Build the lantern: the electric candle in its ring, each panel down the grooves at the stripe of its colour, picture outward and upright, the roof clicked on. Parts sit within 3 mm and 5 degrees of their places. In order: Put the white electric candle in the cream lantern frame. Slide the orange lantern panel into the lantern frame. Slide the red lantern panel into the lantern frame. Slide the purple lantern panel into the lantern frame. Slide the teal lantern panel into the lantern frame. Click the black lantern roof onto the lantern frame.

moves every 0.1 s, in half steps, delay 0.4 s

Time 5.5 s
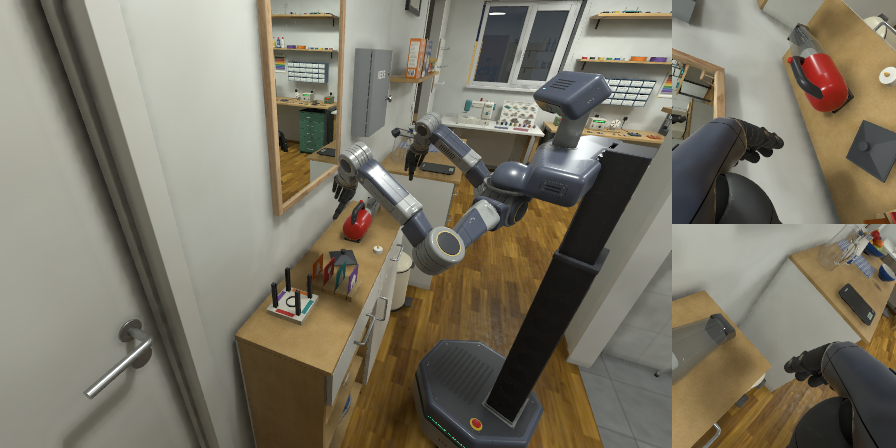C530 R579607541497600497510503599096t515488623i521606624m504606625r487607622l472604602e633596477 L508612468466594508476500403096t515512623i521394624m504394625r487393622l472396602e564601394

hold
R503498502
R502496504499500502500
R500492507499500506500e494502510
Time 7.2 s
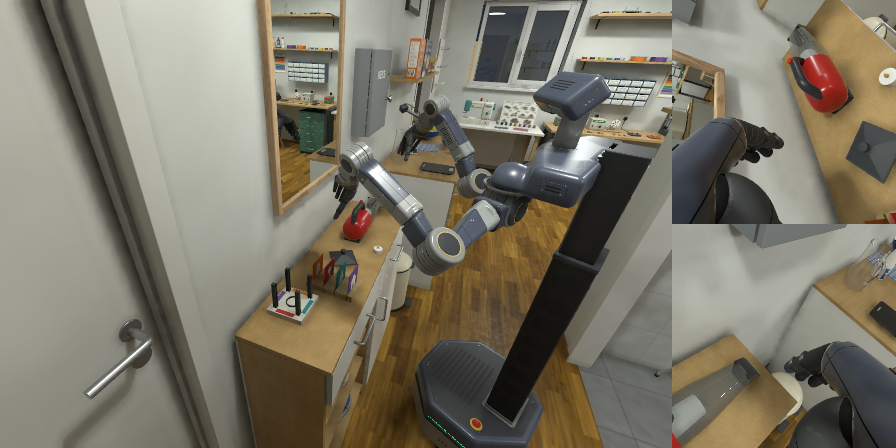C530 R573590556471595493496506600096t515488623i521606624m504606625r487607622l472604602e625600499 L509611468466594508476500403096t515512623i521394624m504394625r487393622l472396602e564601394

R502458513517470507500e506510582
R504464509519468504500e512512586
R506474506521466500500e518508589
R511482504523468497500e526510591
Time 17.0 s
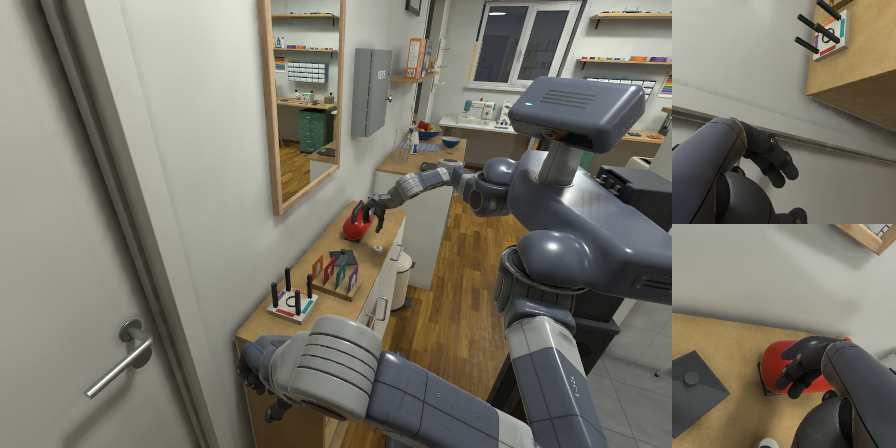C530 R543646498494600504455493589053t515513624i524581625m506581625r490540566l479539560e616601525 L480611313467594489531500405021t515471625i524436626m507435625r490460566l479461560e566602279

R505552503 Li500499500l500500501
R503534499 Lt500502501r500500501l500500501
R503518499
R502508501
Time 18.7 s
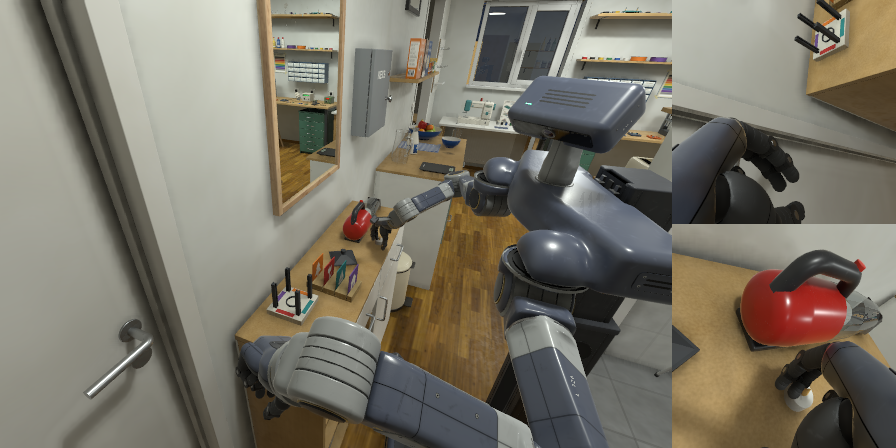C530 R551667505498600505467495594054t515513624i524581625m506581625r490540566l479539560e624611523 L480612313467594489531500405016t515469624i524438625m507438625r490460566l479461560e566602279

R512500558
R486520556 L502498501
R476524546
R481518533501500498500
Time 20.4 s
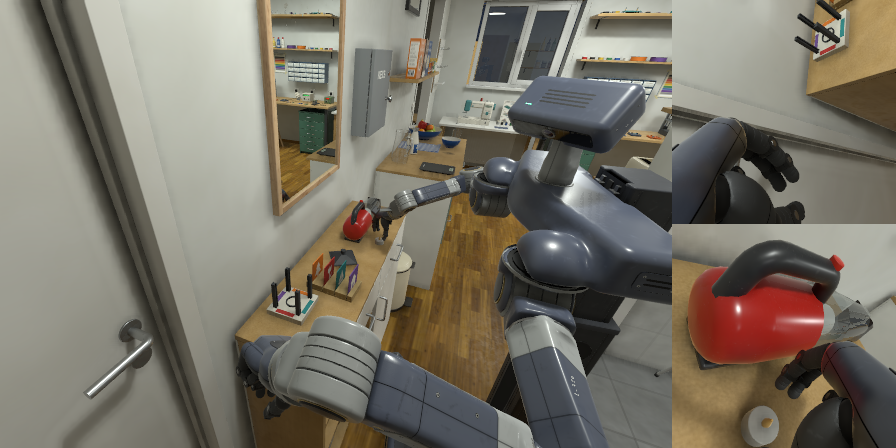C530 R554668523499600505467495594054t515513624i524581625m506581625r490540566l479539560e637607522 L480611313467594489531500405016t515469624i524438625m507438625r490460566l479461560e566602279

R502514501t500503500i500495500m500495500r500500501l500500501
Rt500503500i500495500m500495500
Rt500503500i500495500m500495500
R503500499t500504500i500495500m500495500
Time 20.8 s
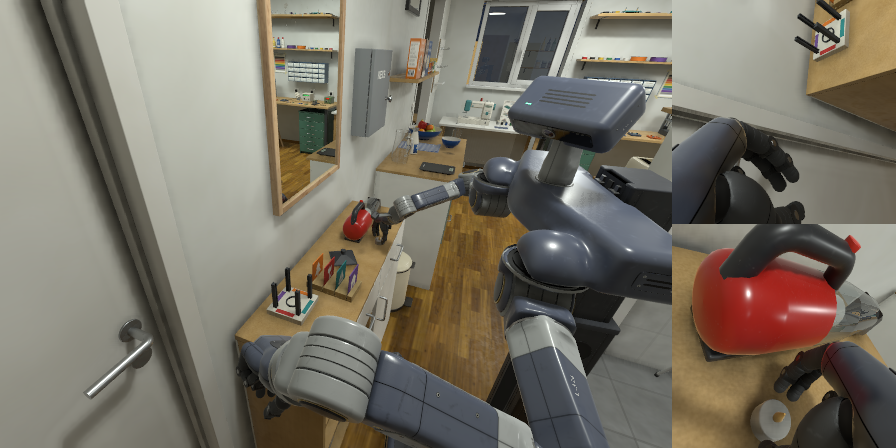C530 R554674523499600505467495594042t515519624i524576625m506576625r490540565l479539559e636609522 L480611313467594489531500405016t515469624i524438625m507438625r490460566l479461560e566601279

Rt500499500i500495500m500501500
Rt500502500i500499500m500499500
Rt500507499i499498499m500497499r500500499l500500499
R500496500t501513497i499496498m500494498r500500497l501500497
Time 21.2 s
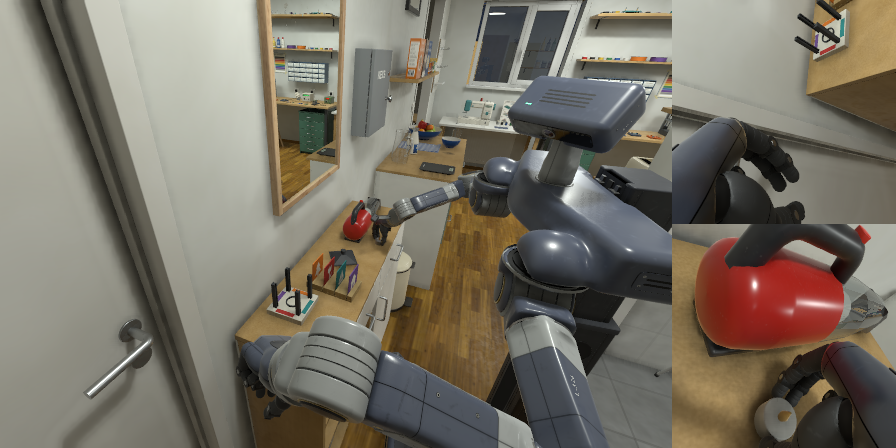C530 R554675523498600505467495594033t515522624i524569626m506570625r490540566l479539560e636610522 L480611313467594489531500405016t515469624i524438625m507438625r490460566l479461560e566601279

R500490500t501510498i499496499m500496499
R502472501i500495499m500495499r500500497l501501497
R503448499r500500497l501500497e503470506
R501426498t500510498i499494499m500494498r500500497l500500498e499458509
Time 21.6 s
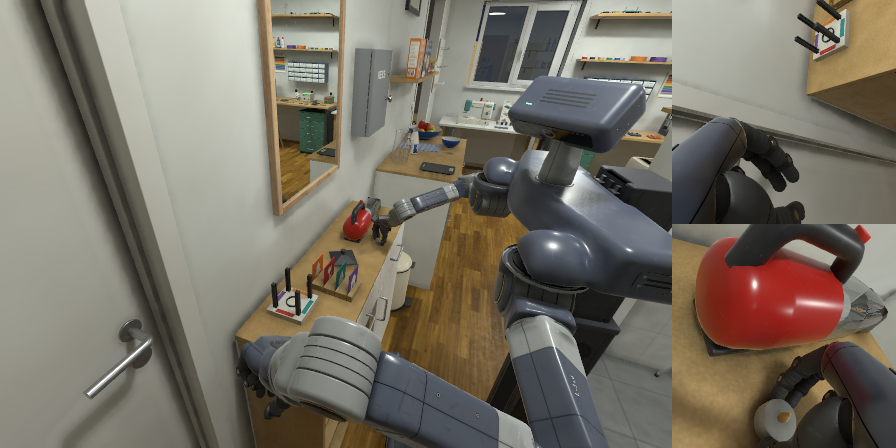C530 R554675523498600505467495594031t515523624i524569625m506570625r490540565l479539559e636610522 L480611313467594489531500405016t515469624i524438625m507438625r490460566l479461560e566602279

R498408496r500500497l500500498e495452509
R488404484500496500500t501511498r500500497l500500498e483452509
R472412465500492500500t501512497m500494498l500501498e461460512
R455432446498488499500t501513497i499493498r500501498l500501498e436470514
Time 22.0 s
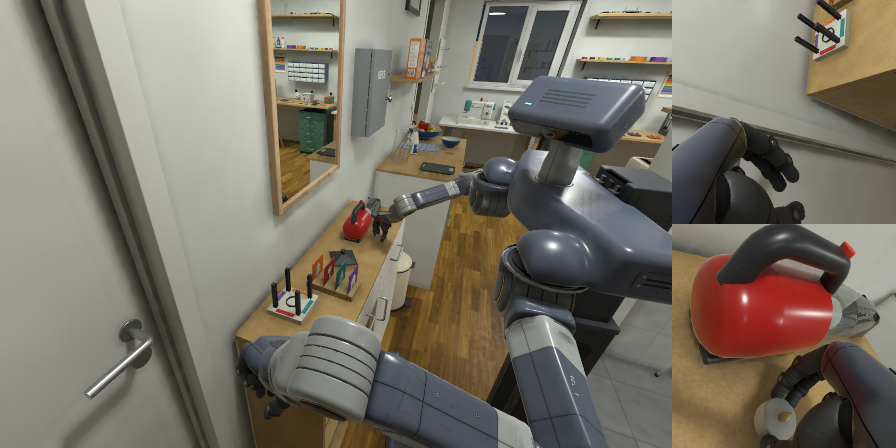C530 R554667523498600505467495594031t515523624i524569625m506569625r490540561l479539555e637604523 L480611313467594489531500405016t515469624i524438625m507438625r490460566l479461560e566602279

R444452433498484499500e415476511
R439464425500484500500m500493498l500501499e405484505
R438470424500484500500r499501499l500501499e401490500
R438474424500484500500e403486492
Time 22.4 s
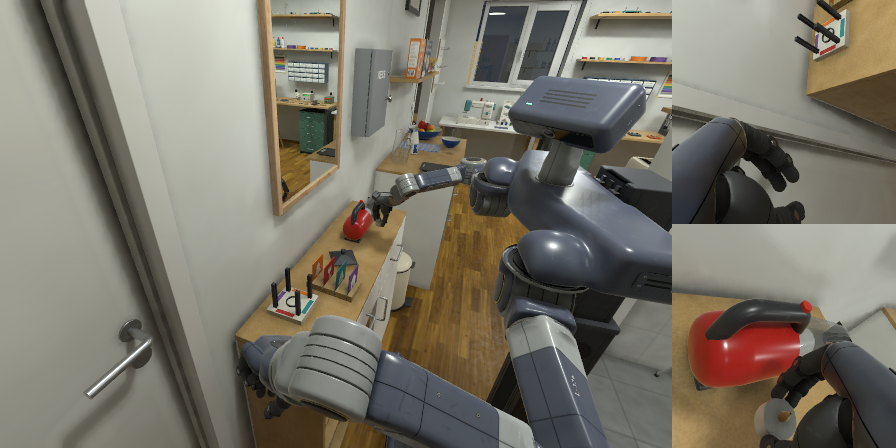C530 R549647517498600505463495593031t515523624i523568625m506569625r490540558l479540553e628595525 L480611313467594489531500405016t515469624i524438625m507438625r490460566l479461560e566602279

R438476424500484500500e403486483 Le500500500
R439476423500482500500r500502499e406484475
R439474423499482502500e410490468
R438472424499482502500e416488465
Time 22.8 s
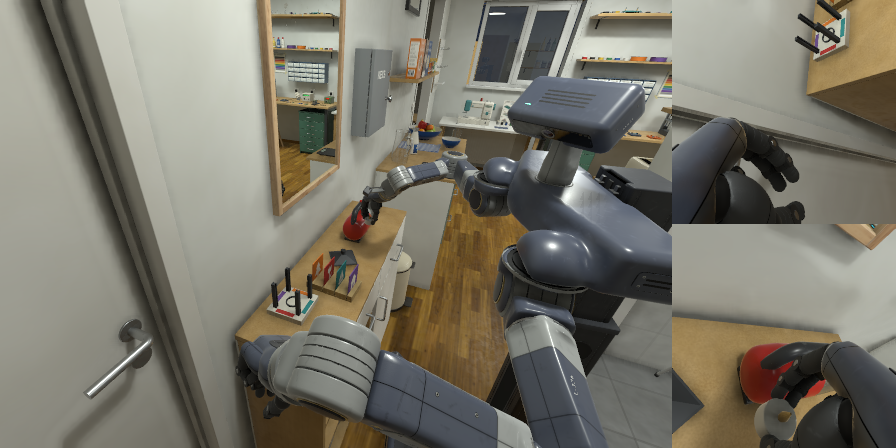C530 R533639498498600504450495587030t515523624i523568625m507569625r490542557l478541551e607591525 L480611313467594489531500405016t515469624i524438625m507438625r490460566l479461560e566601279

R438476424499482502500e417484456
R438476424499484502500e424488456
R438476424499484502500e426486448
R438482424500482500500e433488447
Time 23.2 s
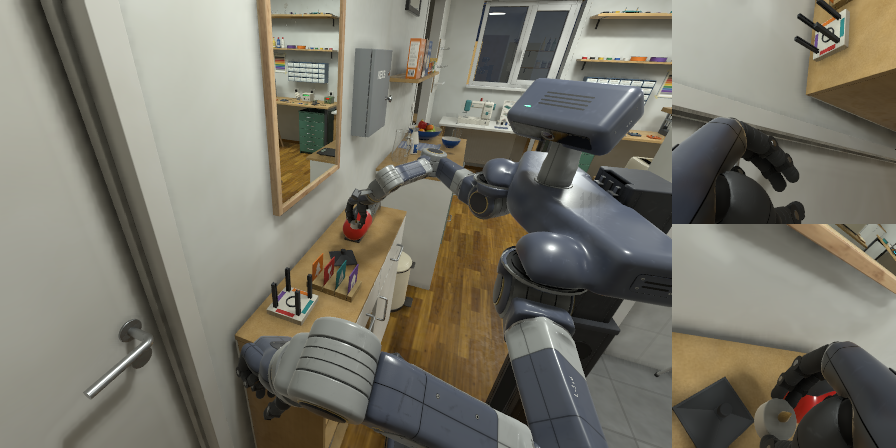C530 R518633481497600504439495579030t515523624i523568625m507569625r490543556l478542551e586588518 L480611313467594489531500405016t515469624i524438625m507438625r490460566l479461560e566601279

R439490423500482500500e435496441
R439502423499482502500e440502440
R438516424499482502500e446506438
R438528427499484502500e452512440
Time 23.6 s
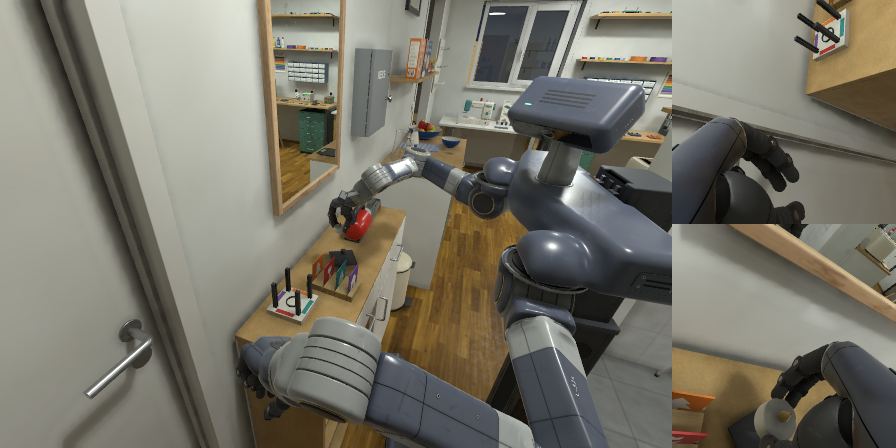C530 R505629466497600503431495572030t515523624i523568625m507569625r490543556l478542551e570585507 L480611312467594489531500405016t515469624i524438625m507438625r490460566l479461560e566601279

R442536429499484502500
R443540432501484503500
R445542436501486503500
R454538443499488502500
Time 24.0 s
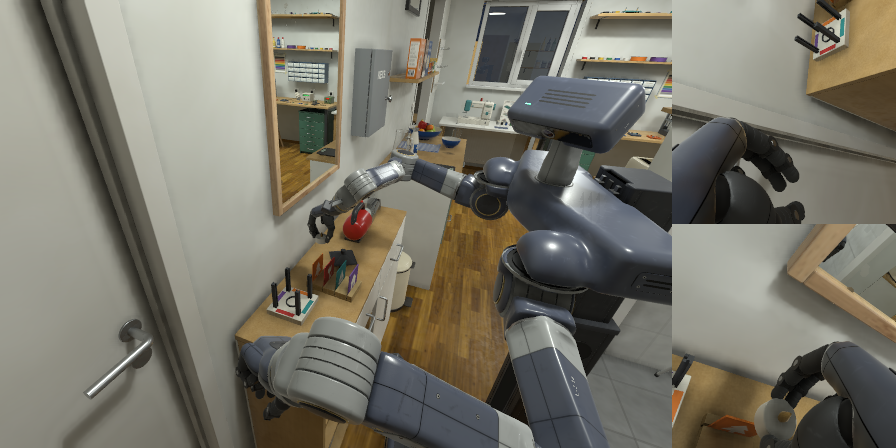C530 R491631448497600503421496562030t515523624i523568625m507569625r490543556l478542551e557586493 L480612312467594489531500405016t515469624i524438625m507438625r490460566l479461560e566601279

R465532457499488502500e481518457
R477524473e489510471
R491518488e496508486
R498512499499498502500
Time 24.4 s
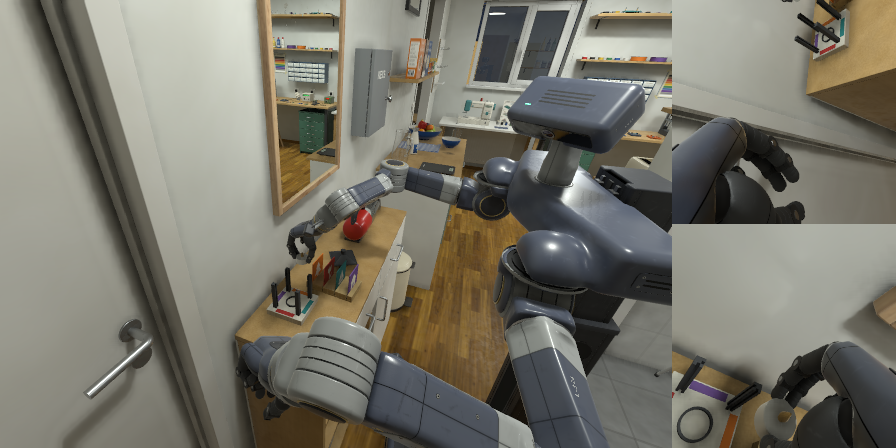C530 R478640433497600503415496553030t515523624i523568625m507569625r490543556l478542551e549592480 L480611312467594489531500405016t515469624i524438625m507438625r490460566l479461560e566601279

R501506503
R503502502
Ri500494499
hold
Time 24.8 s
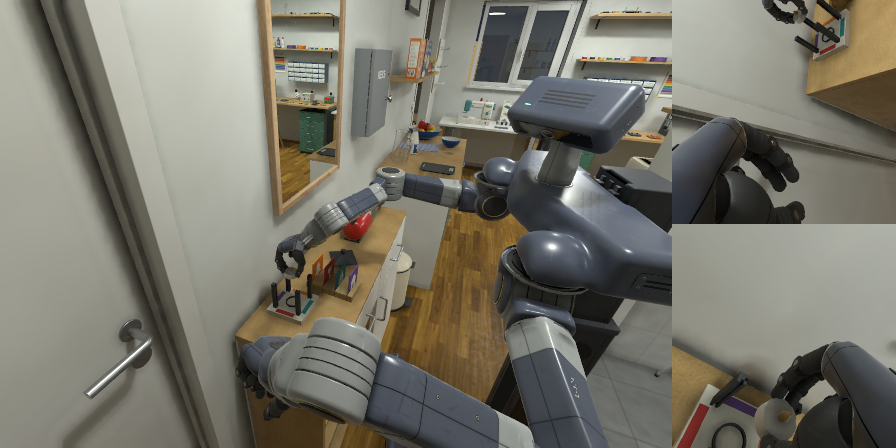C530 R473645427496600502413495548030t515523624i523568625m507569625r490543556l478542551e548593476 L480611312467594489531500405016t515469624i524438625m507438625r490460566l479461560e566601279

hold
hold
hold
R502498504
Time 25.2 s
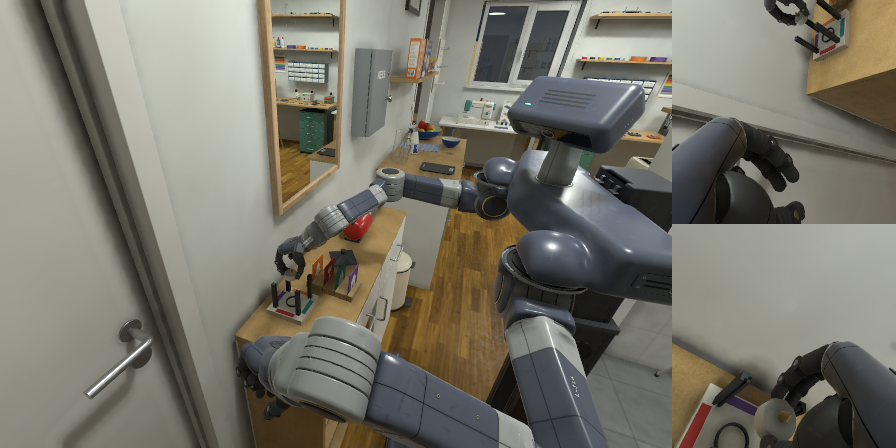C530 R473646427496600502412495548030t515523624i524568625m507569625r490543556l478542551e548594476 L480611312467594489531500405016t515469624i524438625m507438625r490460566l479461560e566601279

hold
R503498502
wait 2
R503520502
R505542503498500499500
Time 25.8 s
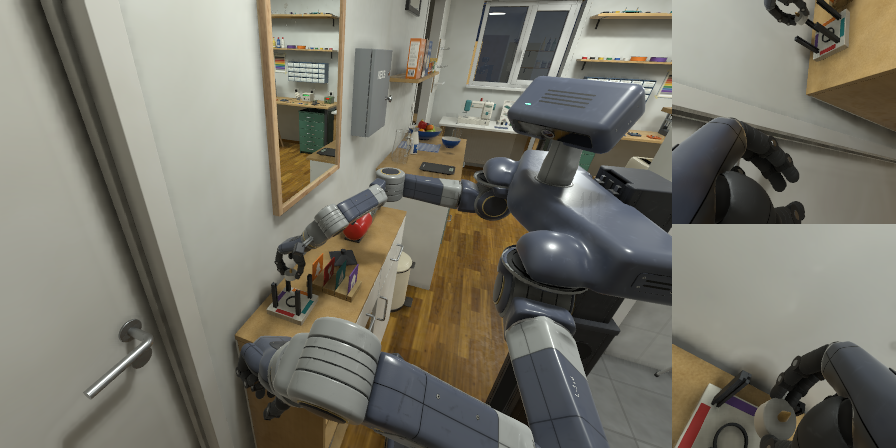C530 R473646428496600502412495548030t515523624i524568625m507569625r490543556l478542551e548594476 L480611312467594489531500405016t515469624i524438625m507438625r490460566l479461560e566601279

R505554503
R503556502
R503558502e502524497
R503556502
R503546499
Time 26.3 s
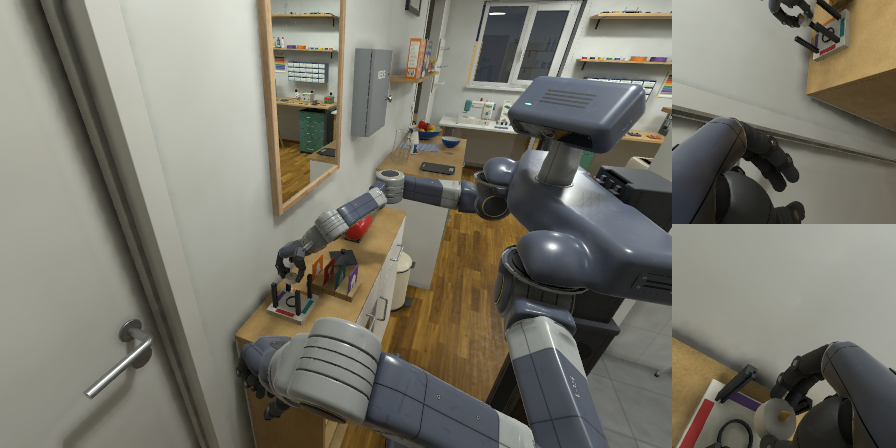C530 R473652428496600502412496548030t515523624i524568625m507569625r490543556l478542551e548598476 L480611312467594489531500405016t515469624i524438625m507438625r490460566l479461560e566601279

R503536499
R503522502
R502512504
R503508502
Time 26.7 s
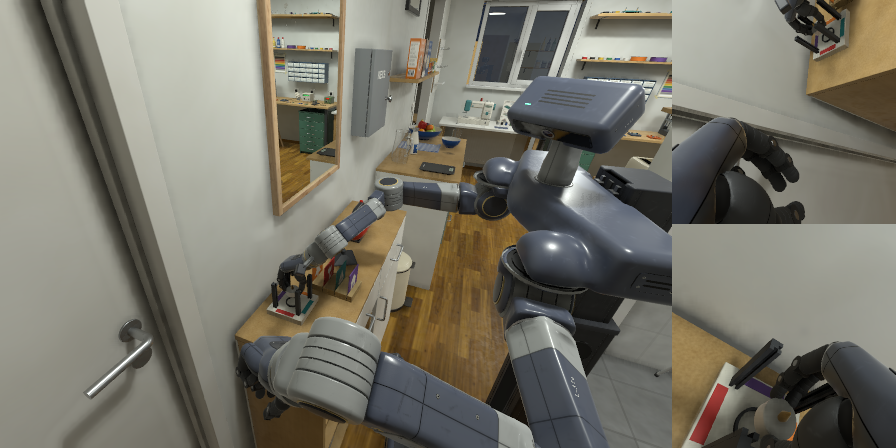C530 R473665428496600502412496548030t515523624i524568625m507569625r490543556l478542551e549604475 L480611312467594489531500405016t515469624i524438625m507438625r490460566l479461560e566601279

R503508502t502513498m499493498
hold
R502500501
hold
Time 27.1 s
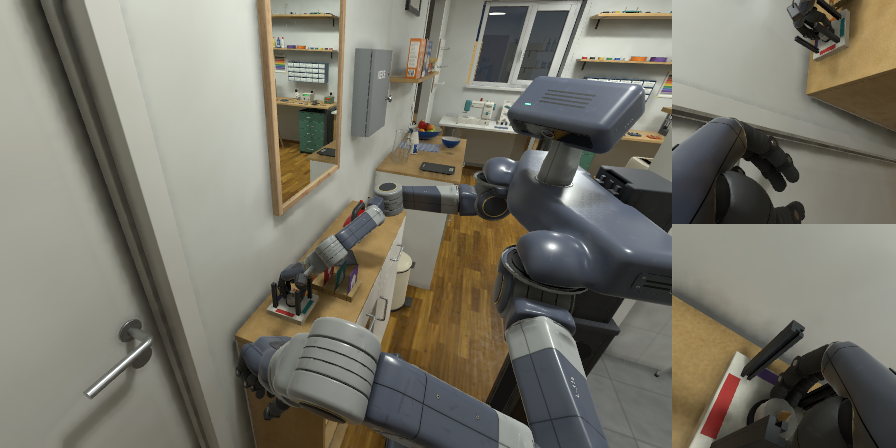C530 R473670428496600502412496548030t515523624i524568625m507569625r490543556l478542551e549606475 L480611312467594489531500405016t515469624i524438625m507438625r490460566l479461560e566601279

hold
Rt501507498i499497499m500497499
Rt500499500i500499500m500499500
Rt500499500i500502500m500502500
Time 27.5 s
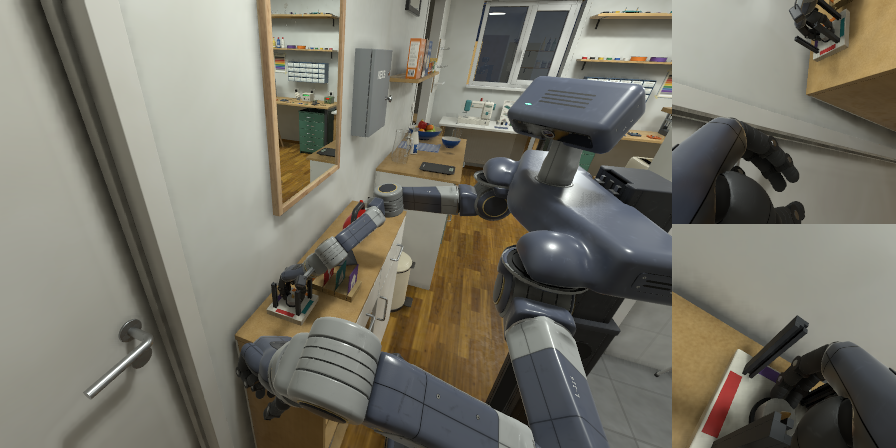C530 R473670428496600502412496548033t516521625i524568625m506569625r490543556l478542551e549607474 L480611312467594489531500405016t515469624i524438625m507438625r490460566l479461560e566601279

Rt500498500i500503500m500503500
Rt500497500i500504500m500504500
Rt500495500i500506500m500506500r500499502l500499501
Rt500497500i500505500r500496503l501497503
Rr500499505l501498505
Rr500499503
Rr500500502l500500502
R502484501r500501504l500500502
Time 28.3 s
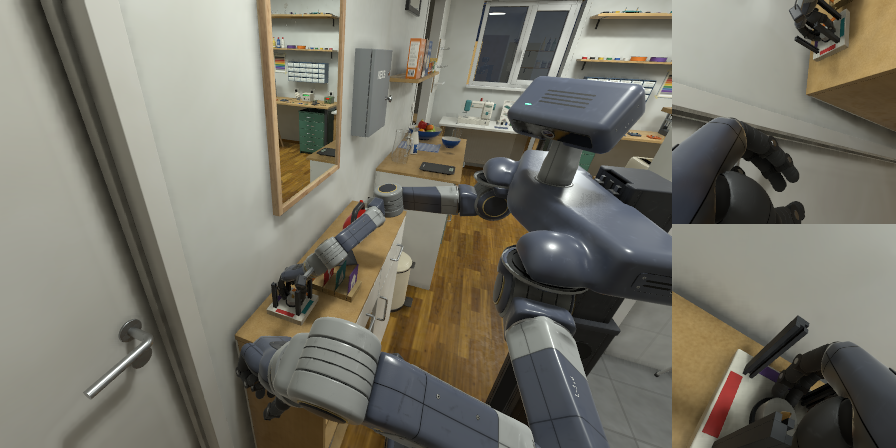C530 R473671428496600502412496548042t516518625i524574625m506575625r490542557l478541552e549607474 L480611312467594489531500405016t515469624i524438625m507438625r490460566l479461560e566601279

R502460501r500501504e498478503
R503438502e498464508
R503422502r500499501l500500502e498458508
R508418507501500498500t499509500i499491500m500492500r500499502
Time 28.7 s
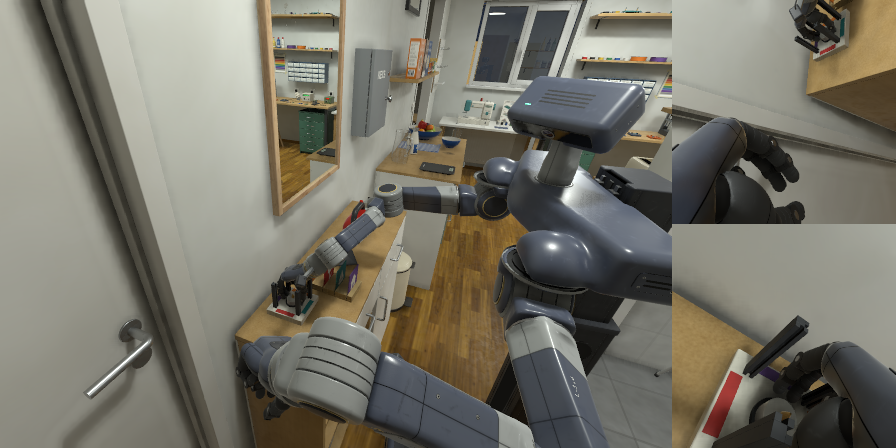C530 R473670428496600502412496548044t516517625i524576625m506577625r490541561l479539556e549606475 L480611312467594489531500405016t515469624i524438625m507438625r490460566l479461560e566601279

R512418519506498497500t499513500i499488500m500488500
R520426537513498494500t500512500i500488500m500488500
R531438558520498489500t500504499i500498499m500498499r500500499l501500500e509454521
R540456570526496487500t501508498i500496499m500496499r500500498l501500499e513458529
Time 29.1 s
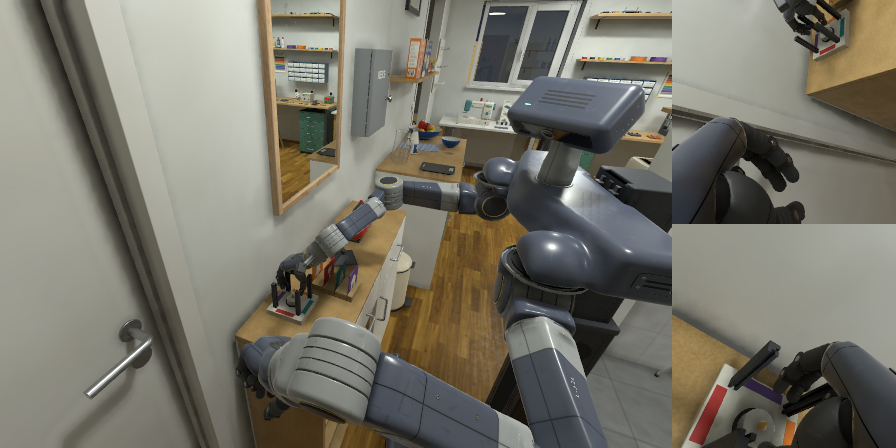C530 R473656428496600502412496548044t516517625i524576625m506576625r490541565l478539558e548598477 L480611312467594489531500405016t515469624i524438625m507438625r490460566l479461560e566601279

R544478579530496485500t500500499i500499500m500499500r500499500l500500501e518472533
R544504579530498485500t500503500i500496500m500496500r500500499l500501500e517486531
R540528570527498486500t500506498i499496499m500496498r500500497l500501498e516496528
R533538559520498489500t501510497i499494498m500495498l501500497
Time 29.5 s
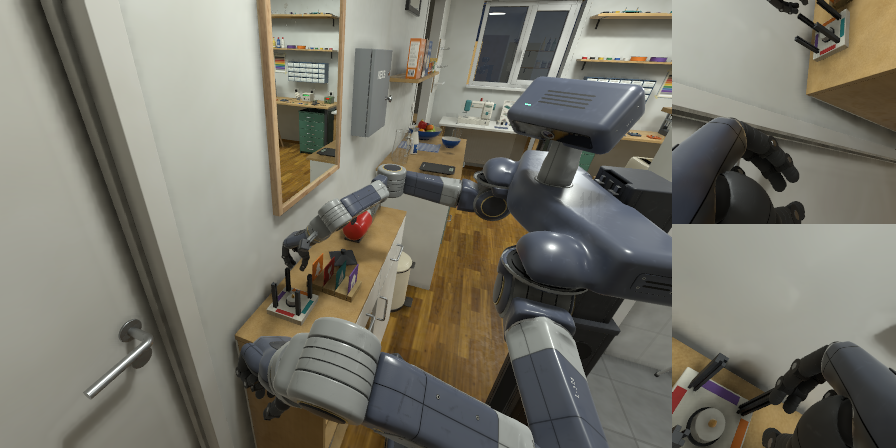C530 R480640440503599516411495545019t515531624i524564625m506565625r490541565l479539559e551588483 L480611312467594489531500405016t515469624i524438625m507438625r490460566l479461560e566601279

R526536543516498493500t500498501i500501501m500501501r500500502l500499501
R517528526510498494500t500499501i500501501m500500501r500500502l500500501
R507520511t499492502i501504501m500503501r500500503l500500502
R503512502t500496501
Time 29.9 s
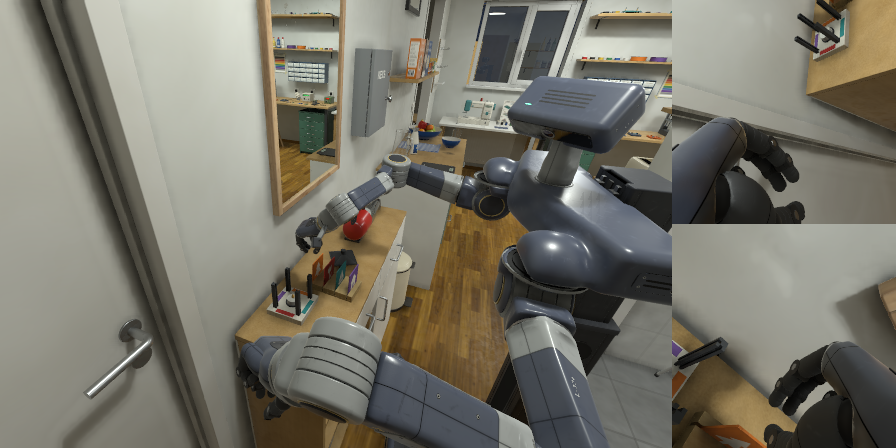C530 R488643455512593534410496543009t515536623i523560624m506560624r490540563l479540558e555587489 L480611312467594489531500405016t515469624i524438625m507438625r490460566l479461560e566601279

R503506499m500502501
Rt500499501
R502500501
hold
